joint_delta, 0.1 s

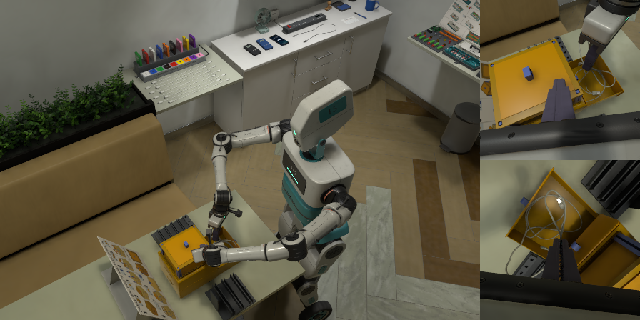R joints 83 17 -93 89 -104 79 120, 500 -21 147, 16 6 -99, 72 68 16, 3. L joints 101 25 -122 59 -22 61 -84, 590 65 242, -3 -67 -74, -100 5 0, 0. Torso joints 393. Base. Camera 886 1101 1906, -28 -63 -72, -92 39 2

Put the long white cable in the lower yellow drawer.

R490499493500489490497497 L498499499499499499500501 B500500500
